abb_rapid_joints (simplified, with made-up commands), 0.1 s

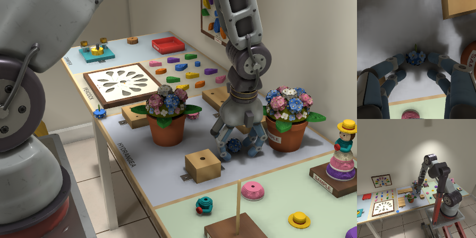R joints -16 47 112 27 19 0, 757 176 20, 2 16 -99, 99 -17 -1, 42, tips 18 -29 146, 18 29 147, -18 29 147, -18 -29 147. Torso joints 449. Base. Camera 304 -577 585, 33 81 -48, 92 -39 -4
MoveAbsJ [-15.6,47.3,112.4,27.2,18.5,-0.2], v10, fine, tool0;
g_MoveTo 41.8;
Set_thumb [18.1,-29.0,146.2];
Set_index [18.4,28.7,146.8];
Set_middle [-18.4,28.9,146.9];
Set_ring [-18.4,-29.0,146.7];
Set_torso [449.0];
Set_base [0.0,0.0,0.0];

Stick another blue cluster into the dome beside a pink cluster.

MoveAbsJ [-15.7,47.3,112.4,27.3,18.4,-0.3], v10, fine, tool0;
g_MoveTo 38.2;
Set_thumb [18.1,-27.0,147.2];
Set_index [18.4,24.7,146.8];
Set_middle [-18.4,24.9,146.9];
Set_ring [-18.4,-26.0,146.7];
Set_base [-0.1,0.0,0.0];
